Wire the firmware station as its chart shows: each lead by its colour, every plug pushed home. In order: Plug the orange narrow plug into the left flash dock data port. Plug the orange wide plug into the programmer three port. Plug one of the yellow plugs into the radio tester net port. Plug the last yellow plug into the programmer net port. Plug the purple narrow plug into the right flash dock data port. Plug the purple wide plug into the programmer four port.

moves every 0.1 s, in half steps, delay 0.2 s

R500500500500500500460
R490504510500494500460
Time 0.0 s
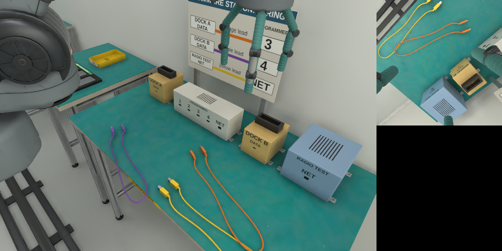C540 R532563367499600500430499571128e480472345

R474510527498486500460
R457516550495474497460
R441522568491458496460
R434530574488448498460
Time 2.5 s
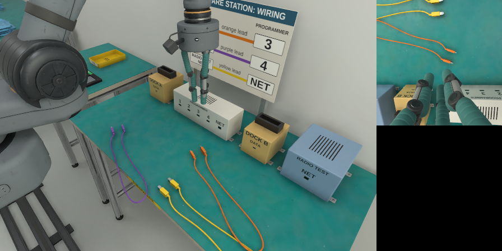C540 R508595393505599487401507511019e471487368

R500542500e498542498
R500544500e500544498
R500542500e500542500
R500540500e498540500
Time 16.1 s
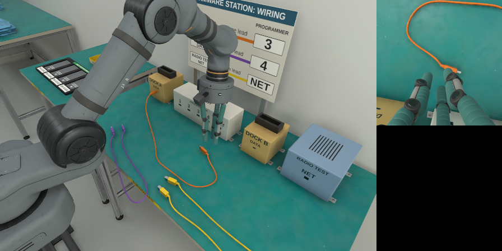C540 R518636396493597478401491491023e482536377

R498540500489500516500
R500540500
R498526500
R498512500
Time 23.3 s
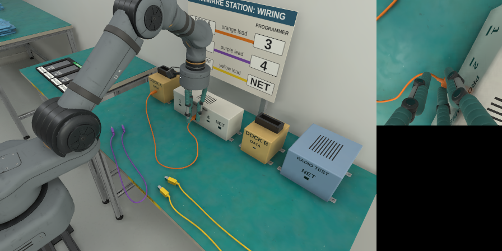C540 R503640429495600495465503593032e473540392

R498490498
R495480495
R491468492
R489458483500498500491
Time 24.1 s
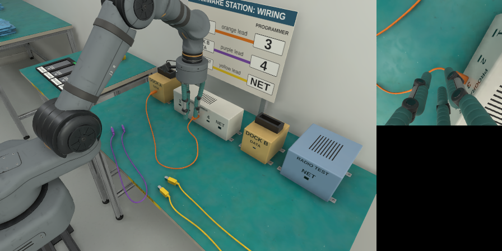C540 R500631422496600495462503593024e469532386

R475496383496428499500
R479500392494422499500
R482502400494420499500
R481502402492420500500
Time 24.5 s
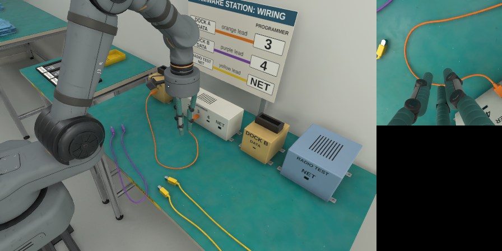C540 R494629395502600494422505562023e461518365

R482502400492422500500
R482504400492424500500
R482506400490430500500
R482504407490442500500
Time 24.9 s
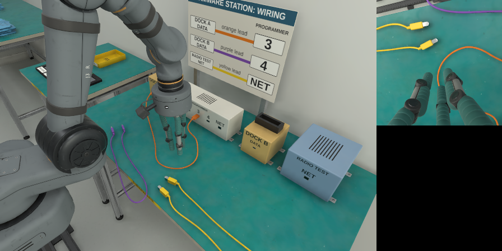C540 R491629376506600493401507515023e457515354

R487504426494460501500e487496442
R490504449496476501500e497498454
R495502473e500500478
R500500492498498502500
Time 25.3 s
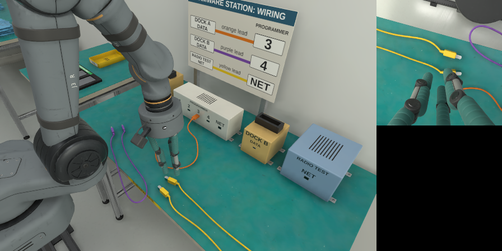C540 R487630357510599491403508475023e452512337

hold
hold
R497518495492500509500
R493534493484500517500e558518546
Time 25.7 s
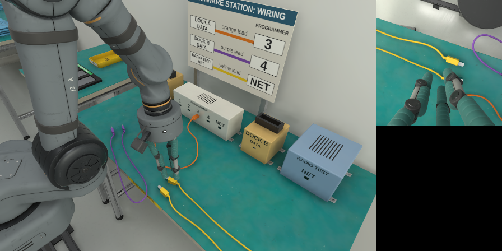C540 R487630356510599490404507474023e452512336

R495538495480500520500e566528558
R495534495477500522500e563532562
R495536495480500520500
R497540495482500519500
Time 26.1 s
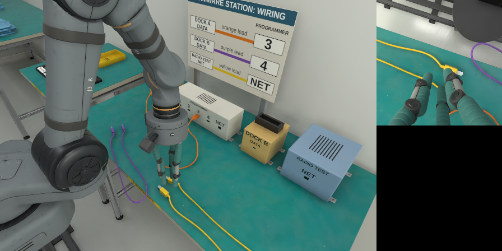C540 R486637355498598478404492474023e462515345

R498542498489500512500
R498536500
R498522500
R498510498500500498500
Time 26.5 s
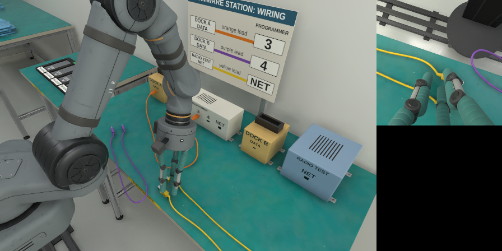C540 R486645354486594467406478476023e474524357

R495504495502500498500
R490504490505500495500
R488506487513500484500
R490508490523500476500
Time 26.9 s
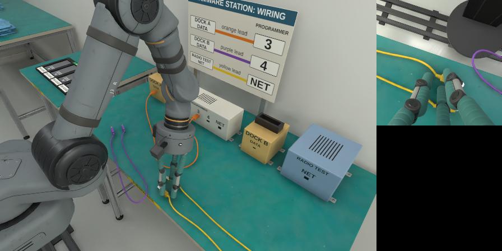C540 R485647353487594468405479476023e475525358

R493506493525500477500e461478441
R497504495520500480500e462490435
R493502493518500483500e465498440
R486502491512500490500e472498456
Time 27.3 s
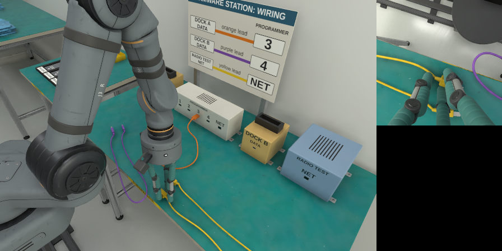C540 R483648351503598482403498474023e469521350

R487502493507500495477e480500467
R495502497e493500486
hold
hold
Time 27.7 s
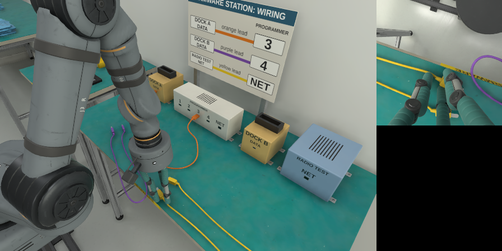C540 R481649349511599490404508474020e462520339

hold
hold
R500494500
R500480500
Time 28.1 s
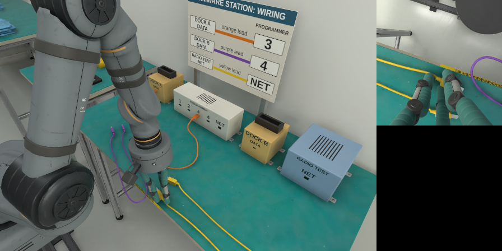C540 R481649349510599490404507474019e462520339

R502462500e477482463
R502444500e465482442
R498446498
R498472500
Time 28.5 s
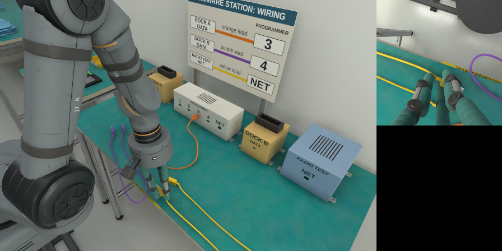C540 R481643349510599490404507474019e459518335

hold
hold
hold
B500498500
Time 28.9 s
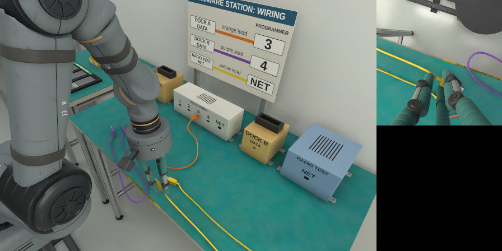C540 R481637349510599490404507474019e455515329

B500489500
B500475500
B500460500
B500449501
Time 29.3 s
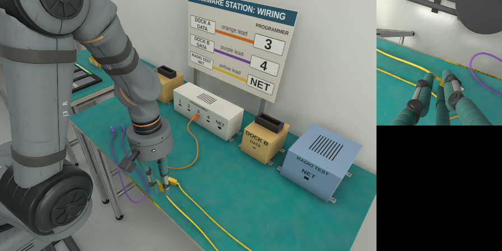C540 R482637348510599490404507474019e456515328

B500444501
B500444501
B500450500
B500460500
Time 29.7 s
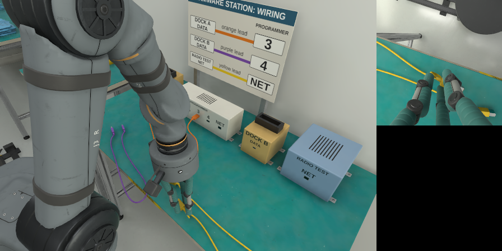C540 R498637332510599490404507474019e471515314

B500475500
hold
hold
hold
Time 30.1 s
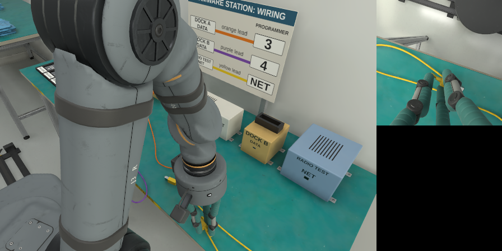C540 R509638321509599491404507474019e484515300

hold
hold
hold
hold
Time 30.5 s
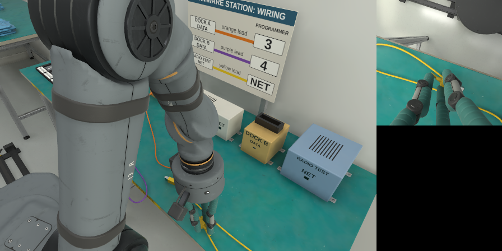C540 R508637322510599490404507474019e483515301

R525488509502512500500
R552478517504528501500
R577476522504546501500
R591480525504560499500
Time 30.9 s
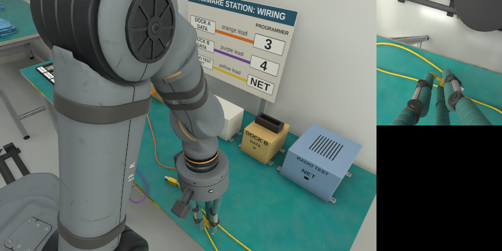C540 R512636323509599491402507480019e484515301

R591488525506568499500
R587494522506570499500
R586498520504570499500
R586500520504572499500
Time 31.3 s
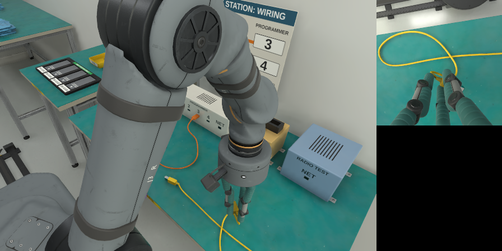C540 R530632328503600492403505525019e493519304

R585502521502570498500
R589504526502570500500e564546525
R593512533500566500500e569556532
R594520542500560500500
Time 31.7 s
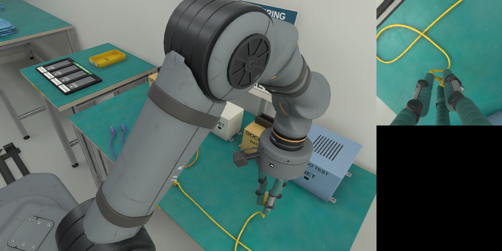C540 R548632333498600493430503571019e507525310

R580526547500538498500
R561530549501516496500
R543520541501504496500
R532510531
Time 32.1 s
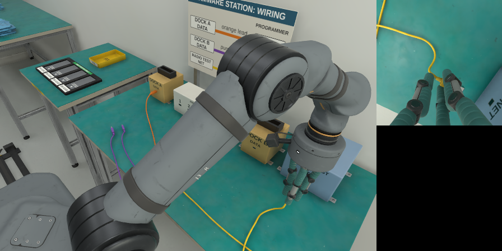C540 R566637342493600494460502592018e522539319

R517504518
R505502505
hold
hold
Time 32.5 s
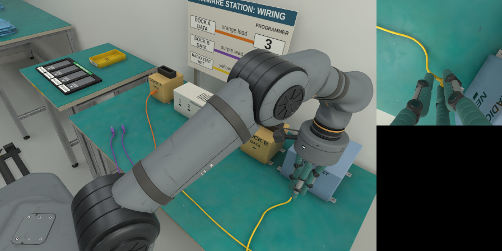C540 R572639348494600495461503592018e527546325

hold
hold
R500500502
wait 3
R512502513505500495500
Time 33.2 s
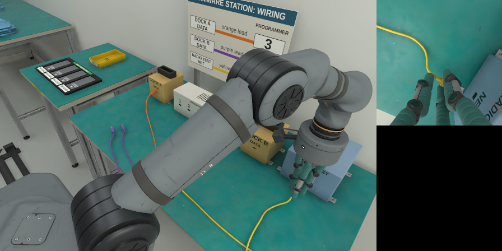C540 R572639348495600495460503592018e527546325

R523502525508498489500
R524502523508498491500
R515502515
R509504506
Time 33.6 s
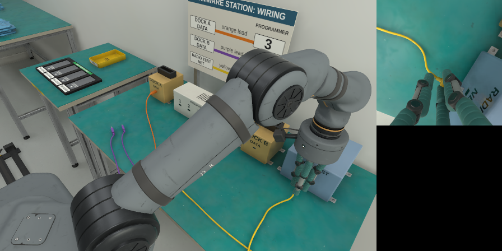C540 R575639352499600499460501591018e527547325

R506506501
R506506501500500498500
R506506501
hold
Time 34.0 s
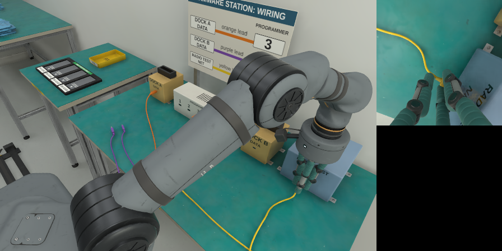C540 R576640352499600499460500592018e528548325

R505498507
R508498510
R511498515
R517498518
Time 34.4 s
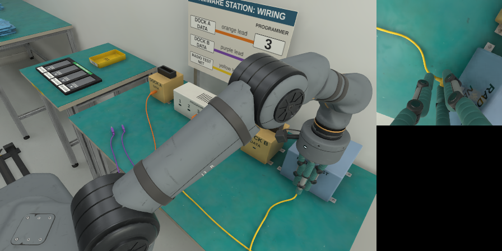C540 R576640352499600499460501592018e528548326

R520498522
R527498530
R530496535
R528494534
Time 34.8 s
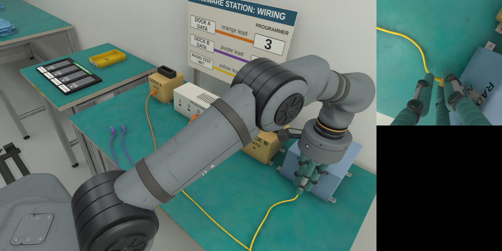C540 R577641352497600497461501592018e529551327

R527492536
hold
R517490526
R505488515
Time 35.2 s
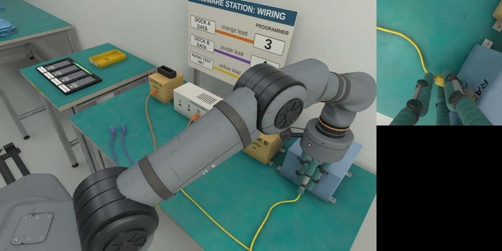C540 R579641354497600497460501592019e531554329

R494488507
R491488502
R492490500
hold
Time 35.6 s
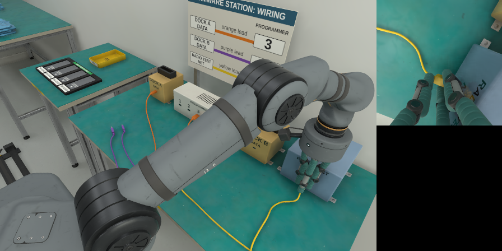C540 R578641354499600498460501592018e529550328

hold
R500502498
hold
hold
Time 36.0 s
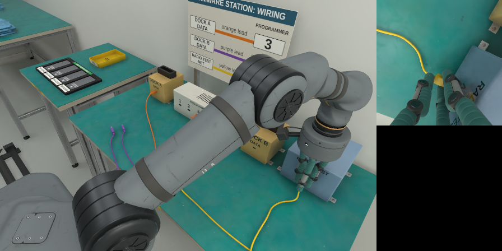C540 R578640354500600500460500592018e528549327

R504500503
R509500508
R517500518
R529500528
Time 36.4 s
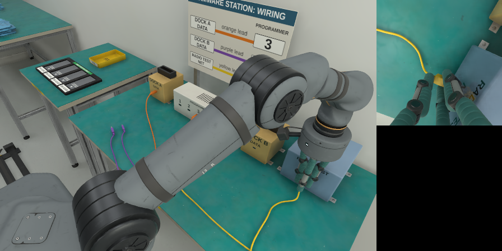C540 R578640354500600499460500592018e529549327

R532500531
R533496529
R526492522
R522490515
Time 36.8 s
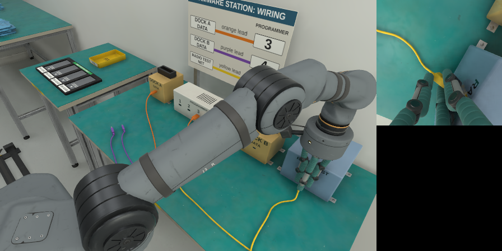C540 R579641356496600498461501592019e531556331

R507490504
R494490491
R486492487
R486498487
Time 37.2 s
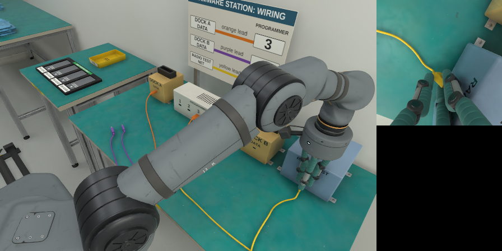C540 R580641356500600499460501592018e530553330

hold
hold
hold
hold
